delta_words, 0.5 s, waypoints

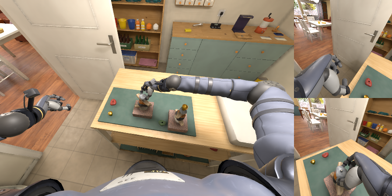R -22 500 389, -46 87 -20, -41 0 91, 22, tips 15 20 125, 16 69 126, 6 45 63, -10 43 56, -22 42 51. L -396 436 296, 41 76 50, 77 0 -64, 24, tips 16 -20 106, 17 -74 108, 6 -43 74, -10 -40 66, -21 -39 60. Base. Head -5 53. Camera 684, 0 80 60, 100 0 0

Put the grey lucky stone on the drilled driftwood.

R down 7 tipaway 0 close 14t500499500i500501500m500500500r500500500l500500500 L right 0 open 1t500500501m500500500r500500500l500500500 B500500500 E500500
